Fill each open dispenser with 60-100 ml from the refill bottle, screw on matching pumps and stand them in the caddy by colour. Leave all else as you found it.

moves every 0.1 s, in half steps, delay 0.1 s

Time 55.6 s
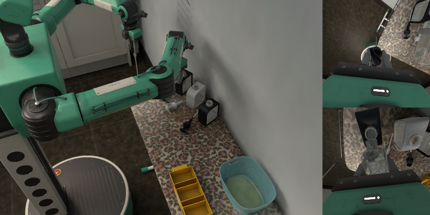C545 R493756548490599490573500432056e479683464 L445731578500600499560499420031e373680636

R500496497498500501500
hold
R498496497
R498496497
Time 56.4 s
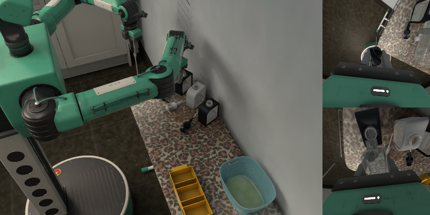C545 R493756548489599489573500432056e479683465 L445731578500600499560499420031e373680636

hold
hold
hold
hold
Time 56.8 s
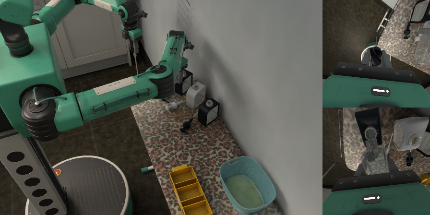C545 R493756548489599489573500432056e479683465 L445731578500600499560499420031e373680636

hold
hold
R498496497498500501500
R498494497497500502500
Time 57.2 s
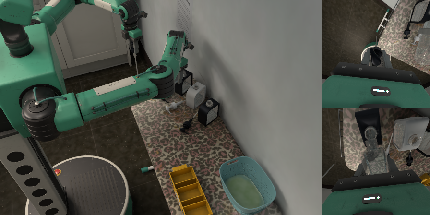C545 R493756548489599489573500432056e479683465 L445731578500600499560499420031e373680636

R499494498497500502500
hold
R498496497498500501500
R498496497498500501500
